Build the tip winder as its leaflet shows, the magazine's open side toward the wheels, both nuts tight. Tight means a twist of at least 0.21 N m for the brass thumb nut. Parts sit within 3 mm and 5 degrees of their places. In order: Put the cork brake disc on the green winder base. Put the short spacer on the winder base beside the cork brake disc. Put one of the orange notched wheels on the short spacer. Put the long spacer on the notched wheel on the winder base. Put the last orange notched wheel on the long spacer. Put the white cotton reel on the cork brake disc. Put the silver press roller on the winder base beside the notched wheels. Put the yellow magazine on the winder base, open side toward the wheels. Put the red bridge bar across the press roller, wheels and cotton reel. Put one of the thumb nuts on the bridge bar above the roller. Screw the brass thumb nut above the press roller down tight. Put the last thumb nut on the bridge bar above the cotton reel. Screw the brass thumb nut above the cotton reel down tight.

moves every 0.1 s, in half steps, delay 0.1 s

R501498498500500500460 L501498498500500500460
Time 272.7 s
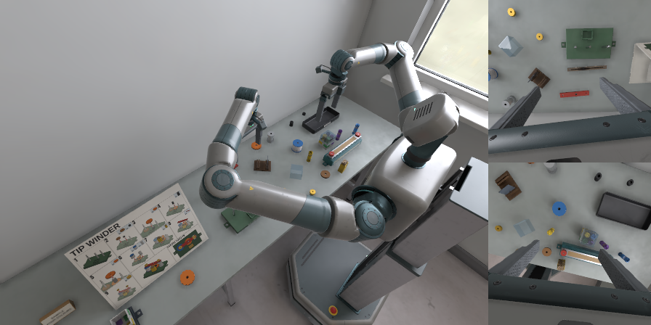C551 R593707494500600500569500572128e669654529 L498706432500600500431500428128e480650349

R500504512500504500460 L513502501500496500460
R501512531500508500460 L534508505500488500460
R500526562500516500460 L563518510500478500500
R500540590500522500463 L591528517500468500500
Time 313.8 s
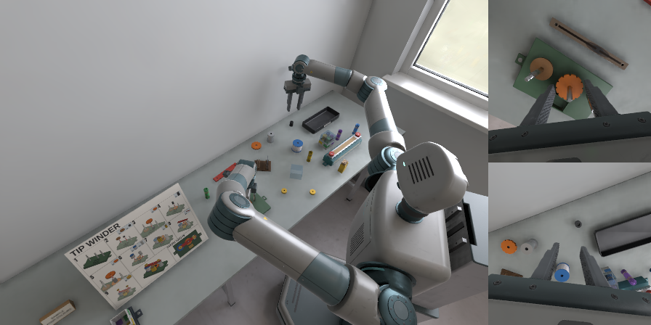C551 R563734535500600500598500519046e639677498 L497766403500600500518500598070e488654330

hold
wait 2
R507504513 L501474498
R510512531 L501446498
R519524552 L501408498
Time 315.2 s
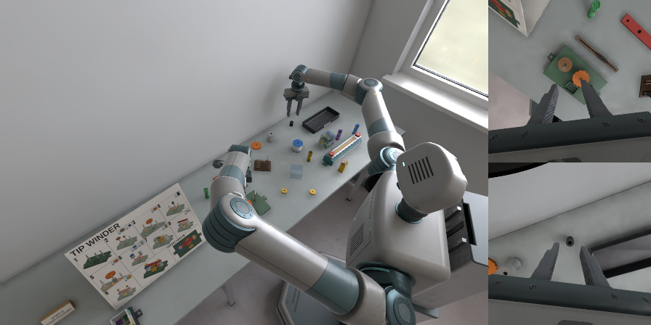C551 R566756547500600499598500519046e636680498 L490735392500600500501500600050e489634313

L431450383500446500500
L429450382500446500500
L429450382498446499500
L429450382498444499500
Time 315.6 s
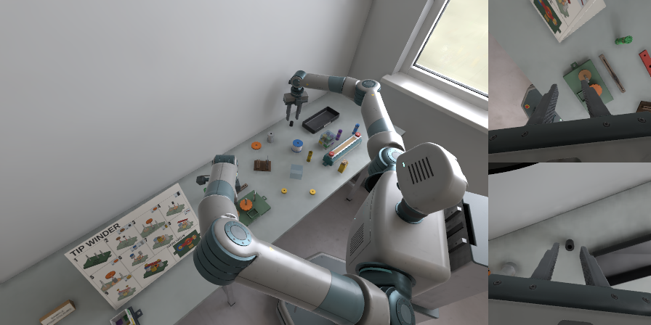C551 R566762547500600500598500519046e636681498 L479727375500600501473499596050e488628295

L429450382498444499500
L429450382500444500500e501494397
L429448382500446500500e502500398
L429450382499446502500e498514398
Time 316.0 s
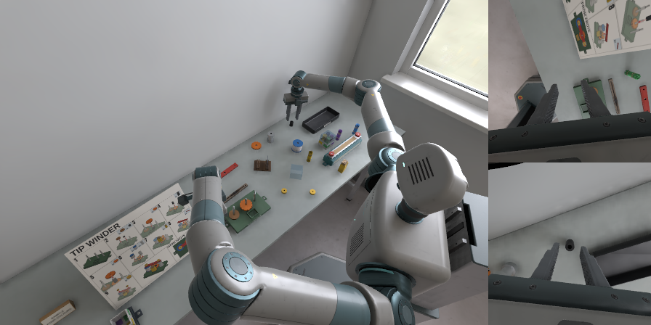C551 R566762547500600500598500519046e636681498 L468720358500600500446500584050e489624279

L427450381497446501500e500520402
L429450382497446501500
L427450381498446499500e505522413
L429450382500446500500e505526418
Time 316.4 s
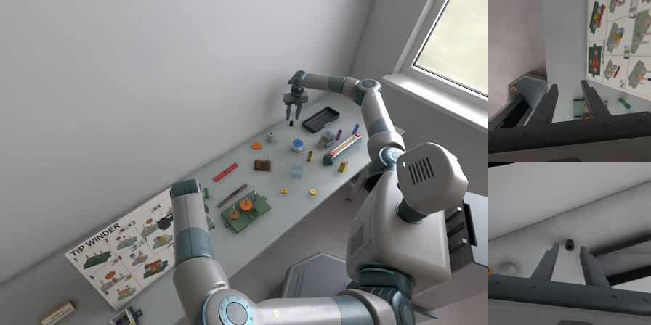C551 R566762547500600500598500519046e636681498 L457712340500600500424500565050e489626262

L429450382500446500500
L431452385500446500500
L435454392499450502500e506522444
L445460407499456502500e502524455
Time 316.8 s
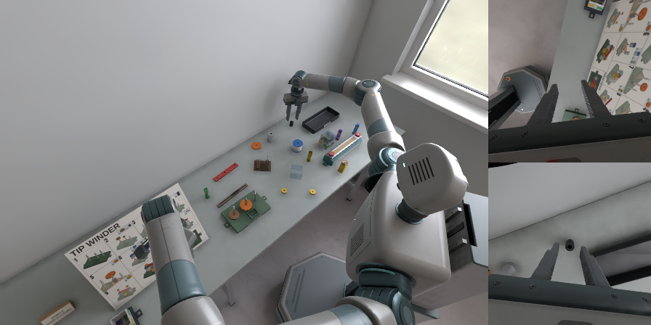C551 R566762547500600500598500519046e636681498 L446705323500600501409500541050e491629250

L455468424497466501500e500522468
L471480449498478499500e500512484
Le500504496
hold
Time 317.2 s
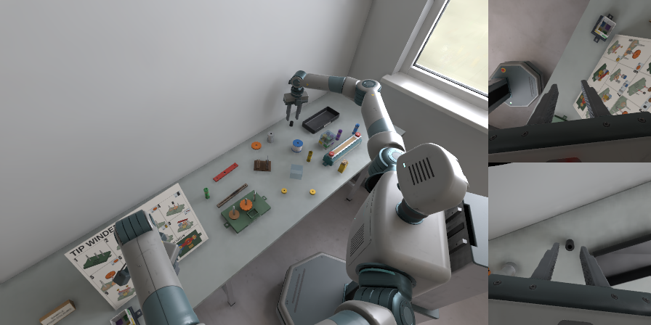C551 R566762547500600500598500519046e636681498 L438700310500600500402500522050e491632243

hold
hold
R502512497
R502526497
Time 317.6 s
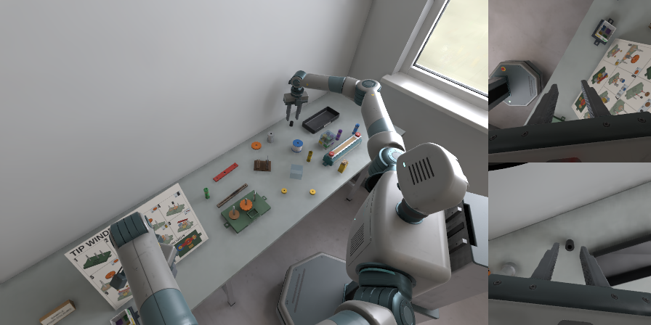C551 R566762547500600500598500519046e635681498 L438699309500600500402500520050e491632243

R502544497 L502500497
R502552497
R502548497
R502538497
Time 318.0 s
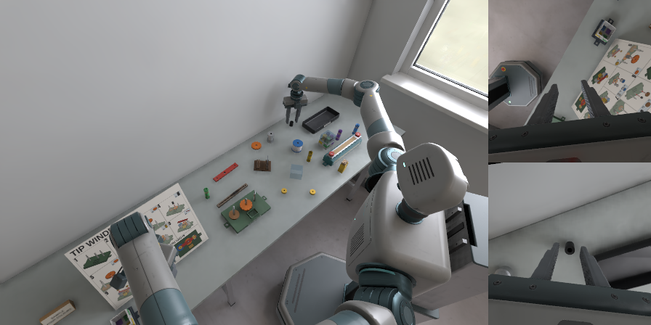C551 R566769547500600500598500519046e635683498 L438699309500600500402500520050e491632243

R502522497
hold
hold
R501498498500500500469
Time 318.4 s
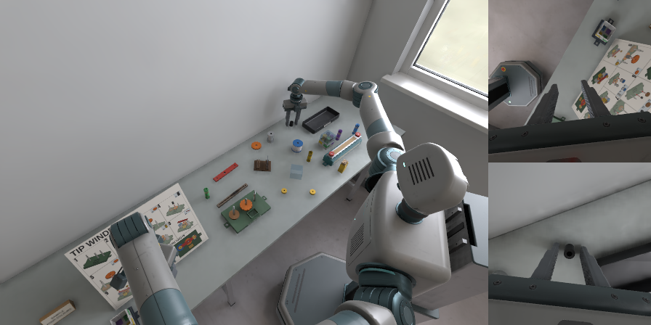C551 R567773547500600500598500519046e634684498 L438699309500600500402500520050e491632243

hold
hold
hold
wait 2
R502474497
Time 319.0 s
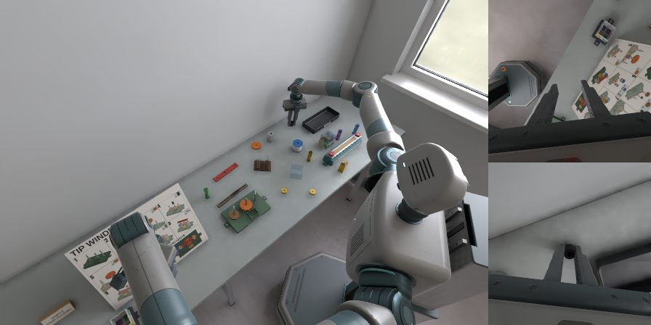C551 R567773547500600500598500519021e634684498 L438699309500600500402500520050e491632243

R502448497
R501410498
R499382497
R499362493
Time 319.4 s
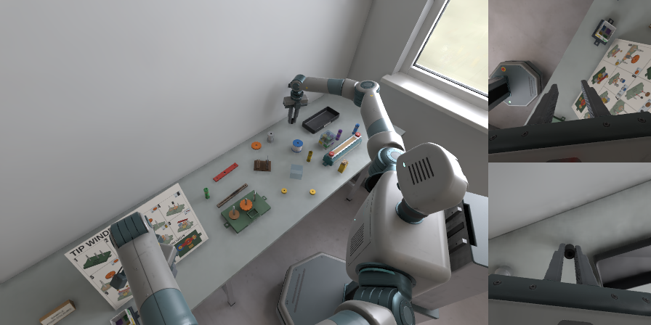C551 R567765547500600500598500519021e635683498 L438699309500600500402500520050e491632243

R494356483
R483368456500502500500
R468388427
R452424395500504500500
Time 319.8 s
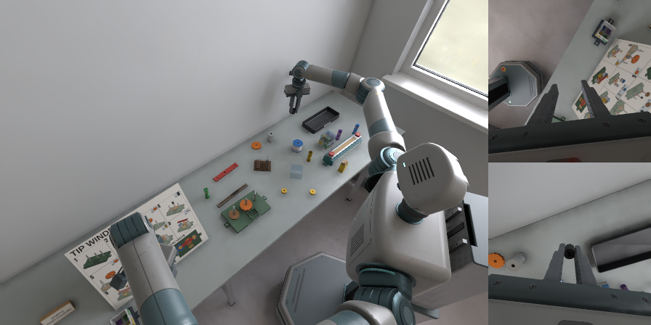C551 R565745544499600500598501519021e637679498 L438699309500600500402500520050e491632243

R442456375500506500500
R437482363498508499500
R435494360498508499500e471488502
R434498357498508499500
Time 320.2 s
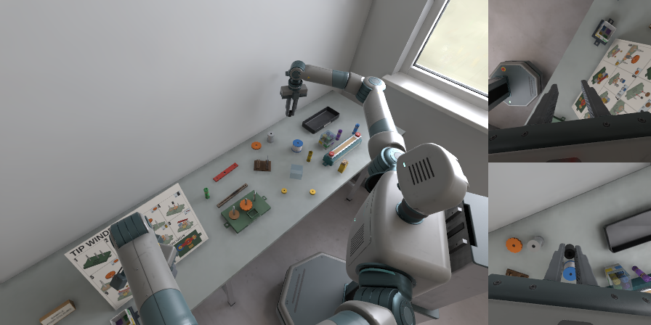C551 R556738526500600501599500516021e638678498 L438699309500600500402500520050e491632243

R432498356
R433498354497508501500
R431498353
R433498354497508501500
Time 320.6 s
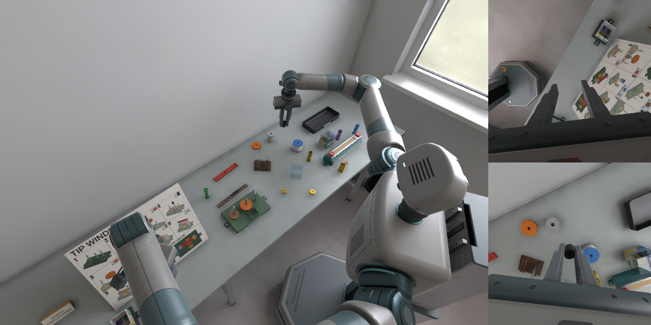C551 R546738505500600501599500512021e632676498 L438700309500600500402500520050e491632243

R432498356497508501500
R434498357e411482498
R434498357500508500500
R434498357500506500500
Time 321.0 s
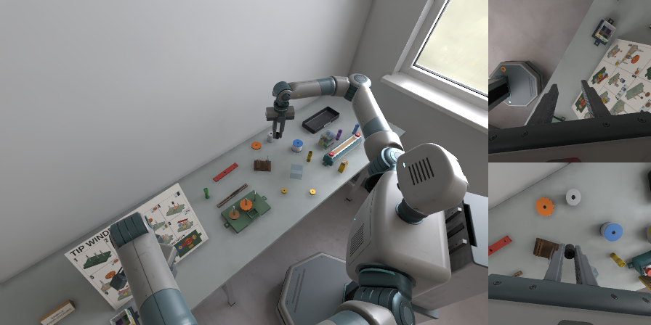C551 R536738483500600500600500508021e621675499 L438700309500600500402500520050e491632243

R434498357500508500500
R434498357499508502500
R434498357497508501500e379484475
R434498357497506501500e374482468
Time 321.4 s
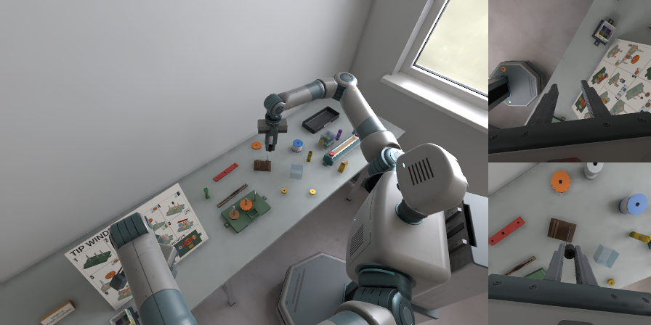C551 R525738462500600501600500504021e605672497 L437700309500600500402500520050e492632243

R434498357497506501500e370484461
R434498357499506502500e368486453
R434498357499508502500e365486442
R434498357499508502500
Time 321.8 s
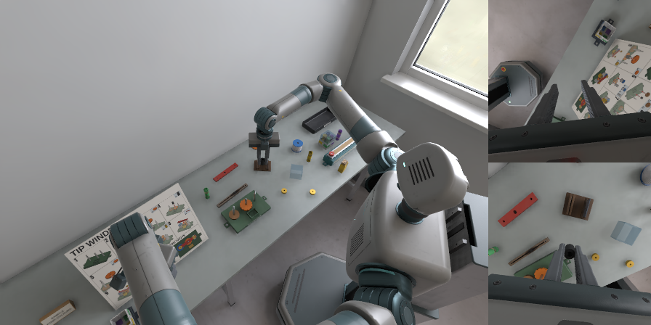C551 R515738440500600500600500501021e586669492 L437700309500600500402500520050e491632243

R434498357500508500500
R434498357500506500500
R436502361500506500500
R444520376499506502500e391504420
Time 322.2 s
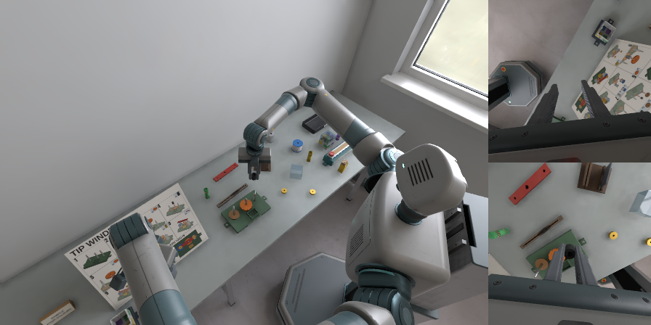C551 R505738419500600500600500497021e566667481 L437700309500600500402500520050e492632243

R454540398
R469554432499504502500
R484556463
R494540485
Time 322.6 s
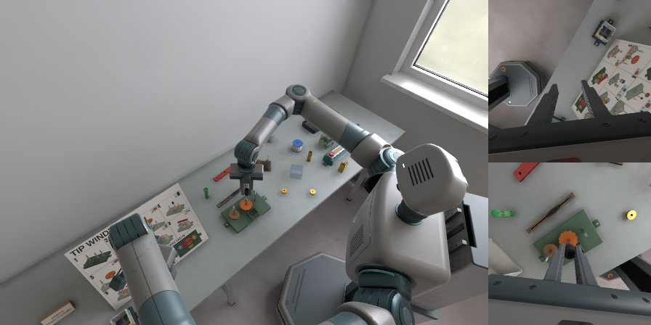C551 R497743404500600500600500494021e551668470 L437700308500600500402500520050e492632242

hold
hold
hold
hold
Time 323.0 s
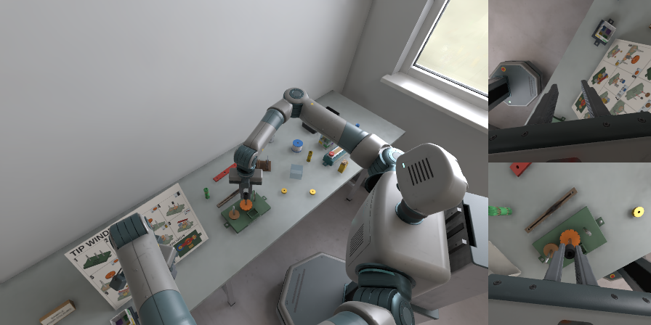C551 R497747403500600500600500494021e549671469 L437700309500600500402500520050e492632242

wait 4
R504498505
hold
hold
hold
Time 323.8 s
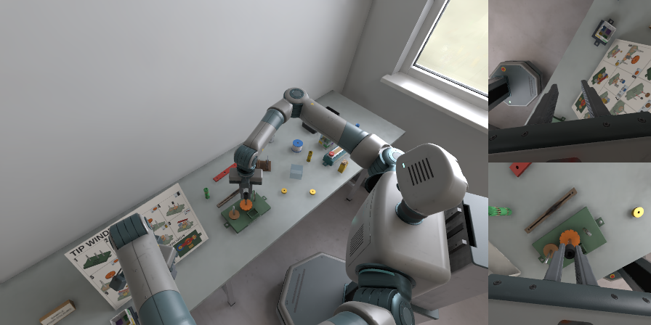C551 R497748403500600500600500494021e549671469 L437700308500600500402500520050e492632242

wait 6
R503502499
R503504499
R503508499
R502508501
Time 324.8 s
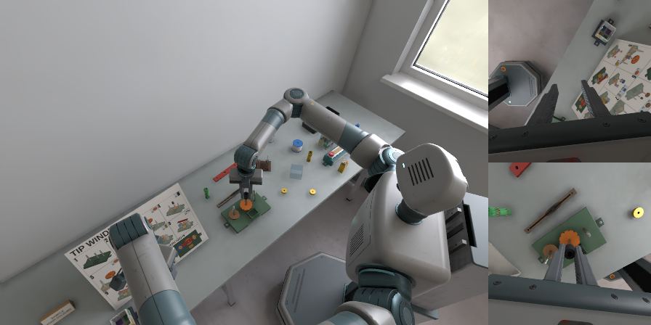C551 R497748403500600500600500494021e549672470 L437700309500600500402500520050e492632242

R502512501
R502514501
R502518501
R503516499
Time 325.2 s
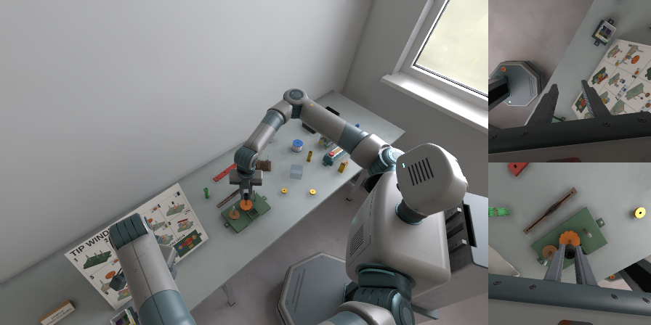C551 R497750403500600500600500494021e549673470 L437700309500600500402500520050e492632242

R503512499
hold
hold
hold
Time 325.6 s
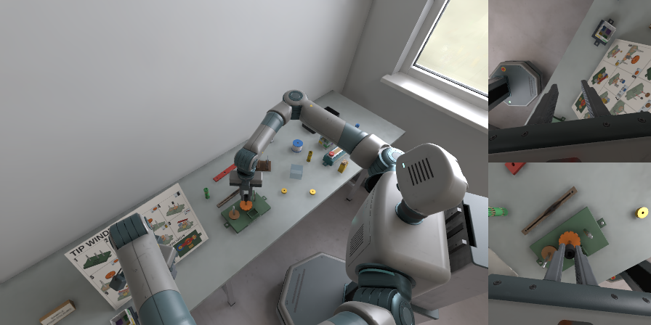C551 R497752403500600500600500494021e549674470 L437700309500600500402500520050e492632242

R502498501
hold
R502500501
R502514501
R502530501
R503548499
R502556501
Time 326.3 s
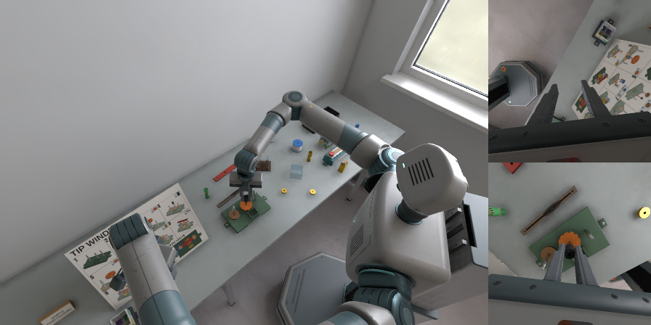C551 R497755403500600500600500494021e549675470 L437700308500600500402500520050e492632242

R503552499
R502540501
R503524499
R503512499499500502513
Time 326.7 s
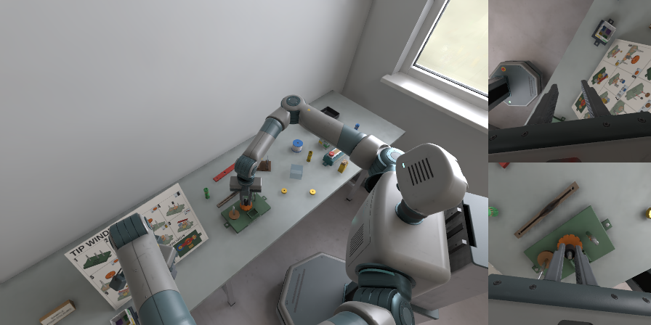C551 R497762403500600500600500494021e548680469 L437700309500600500402500520050e492632242

hold
R502500501
R502498501500500500500
hold
hold
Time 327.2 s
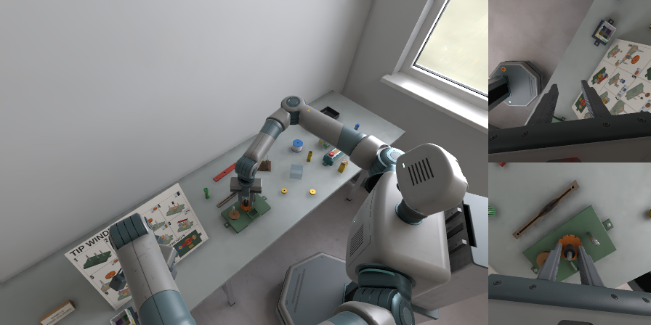C551 R497763403500600500600500494034e549681469 L437700309500600500402500520050e492632242

R502476501
R502452501e502466501
R502416501
R503392506
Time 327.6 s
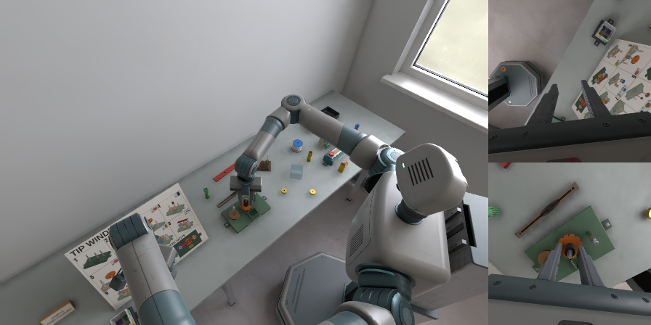C551 R497760403500600500600500494034e549680469 L437700309500600500402500520050e492632242

R508382527
R511390557
R519420593
R522454623500500500540
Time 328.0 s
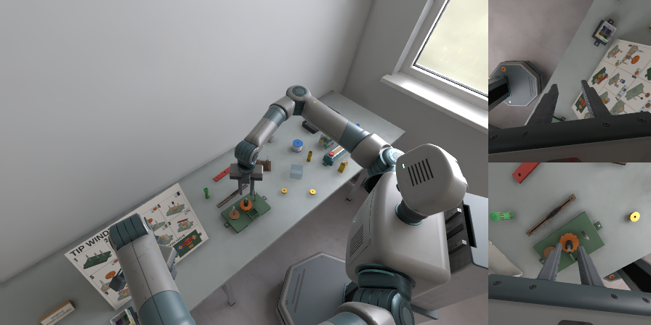C551 R497743407499600500600501494034e552670471 L437700308500600500402500520050e492632242

R524478640500500500540
R526492650500500500540e590504560
R526496650
R526498650
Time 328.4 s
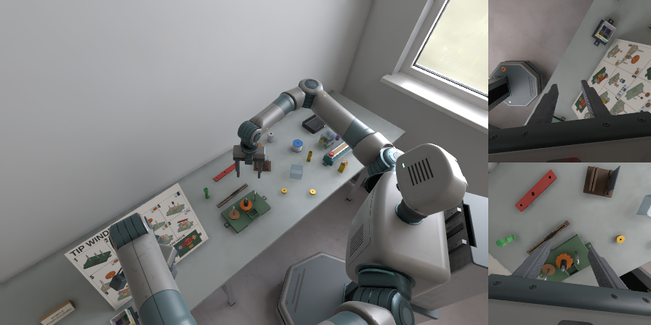C551 R501739428500600499600500494082e565669481 L437700309500600500402500520050e492632242

R526498650
R526498650
R526500650
R526500650e569506528
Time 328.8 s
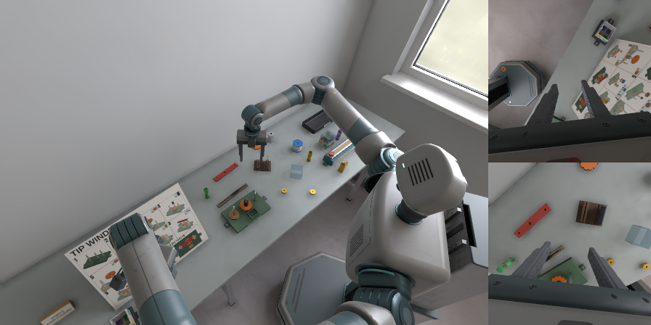C551 R504739451500600499600500494082e579670489 L437700309500600500402500520050e492632242

R526500650
R526498650
R526498650
R526500650
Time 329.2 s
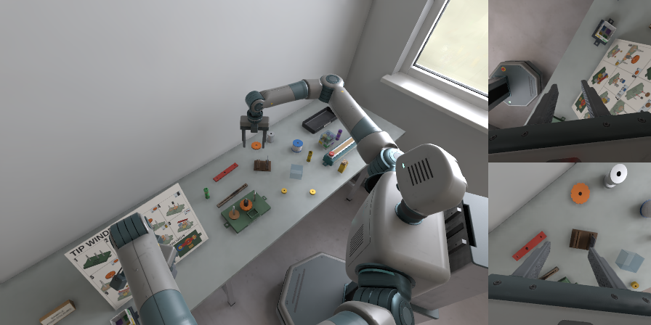C551 R507739474500600499600500494082e590671493 L438700309500600500402500520050e492632242

R525512647
R525528638
R520558610
R515582580e501532503
